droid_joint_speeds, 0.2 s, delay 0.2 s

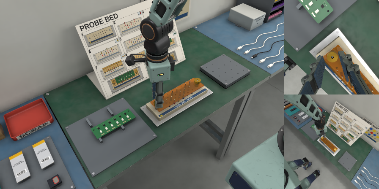R joints -14 38 1 115 -2 27 -53, 453 107 87, 0 0 -100, 93 -36 0, 35. Torso joints 426. Base. Camera -8 411 690, 61 -32 -72, -51 -86 -5

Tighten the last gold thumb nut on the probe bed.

[0.39, 0.09, 0.48, 0.01, -0.71, 0.01, -1.54, 0.75, 0.002, 0.000, 0.000, 0.00]
